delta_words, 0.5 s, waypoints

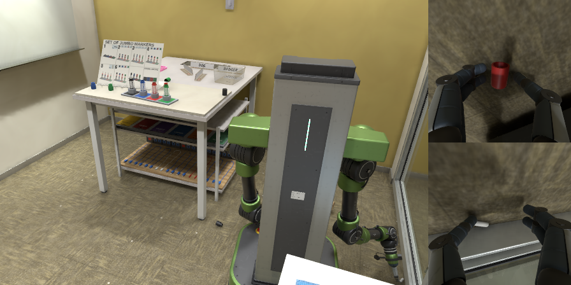R 995 1410 1307, 43 90 7, 24 -19 95, 80, tips 0 -49 146, 12 48 147, -12 48 147. L 453 1413 1524, 0 100 0, 52 0 -85, 46, tips 0 32 146, 12 -31 146, -12 -31 147. Base. Camera 1437, 1 45 89, 100 -2 0

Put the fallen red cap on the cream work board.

R left 1 down 1 away 4 tipaway 0 close 1t500501500i500500500m500500500 L close 9t500495500i500504500m500505500 B500500500
